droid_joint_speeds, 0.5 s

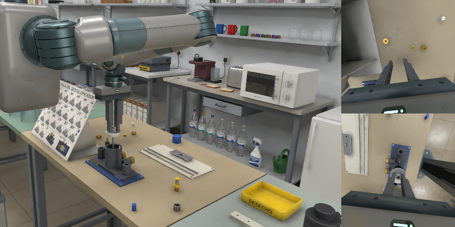R joints 99 15 -114 136 -100 68 31, 361 -34 179, 0 0 -100, -100 -1 0, 20. L joints 90 42 -116 112 -100 66 -17, 537 221 101, 0 0 -100, 100 1 0, 39. Torso joints 861. Base. Camera -276 -1027 590, 66 70 -28, 74 -67 5

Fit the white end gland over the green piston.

[-0.16, -0.03, -0.14, -0.07, -0.23, -0.03, 0.04, 0.91, 0.00, 0.00, 0.00, 0.00, 0.00, 0.00, 0.00, 0.69, 0.002, 0.000, 0.000, 0.000]
